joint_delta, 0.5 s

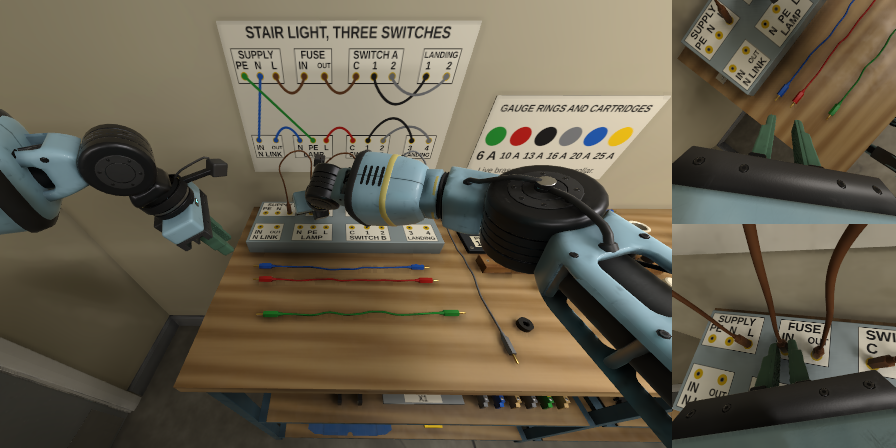R joints 119 0 -108 62 65 -46 58, 704 69 68, 63 24 -73, 34 -94 -1, 12. L joints 141 54 -113 113 100 -64 -9, 506 220 135, 21 -24 -95, -90 -43 -9, 23. Torso joints 411. Base. Head 0 42. Camera 194 0 464, 74 0 -67, 0 -100 0

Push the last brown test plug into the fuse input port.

R479491496478495510492488 L499498500494502500496500 B500500500 E500500
